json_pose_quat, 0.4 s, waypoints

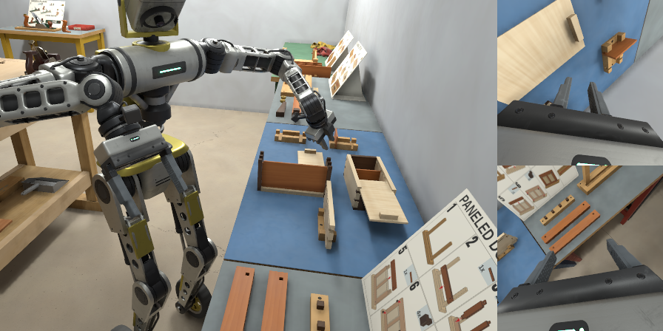R 451 -332 256, 64 0 -77, 0 -100 0, 96. L 394 469 86, 10 61 -79, 11 78 61, 32. Base. Camera 905 -675 611, -53 71 -46, 79 62 4
{"right": {"position": [0.451, -0.332, 0.256], "rotation": [0.001, -0.940, 0.000, -0.341], "gripper": 0.096}, "left": {"position": [0.394, 0.469, 0.086], "rotation": [0.027, 0.069, 0.943, 0.324], "gripper": 0.032}, "base": [0.000, 0.000, 0.000]}

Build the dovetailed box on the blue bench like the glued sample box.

{"left": {"position": [0.390, 0.511, 0.084], "rotation": [0.061, -0.200, 0.919, 0.334]}}
